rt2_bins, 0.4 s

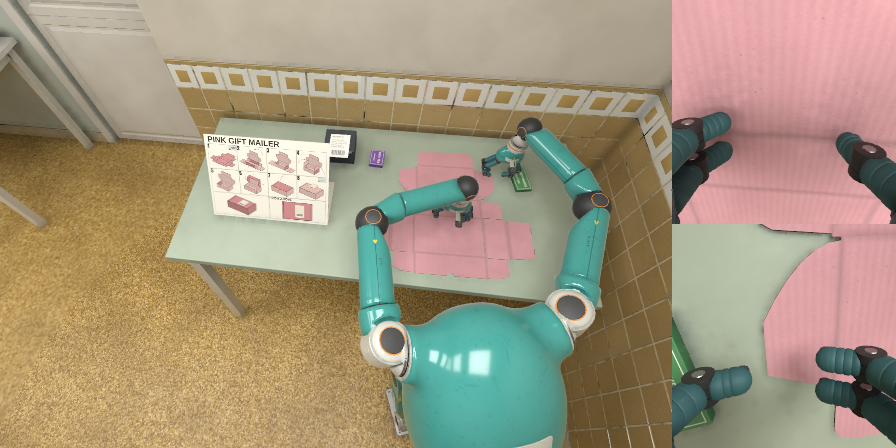R 664 -315 49, 3 13 -99, 25 96 13, 40, tips 0 -29 129, 12 28 131, -12 28 131. L 532 -108 33, 19 -9 -98, 26 97 -3, 74, tips 0 46 145, 12 -45 147, -12 -45 147. Base. Camera -104 355 1174, 51 -5 -86, -15 -99 -3

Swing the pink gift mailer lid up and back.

0 128 128 102 128 128 128 174 128 128 128 128 128 128 128 128 128 128 128 128 128 128 128 104 128 128 128 128 128 128 128 128 128 128 128 128
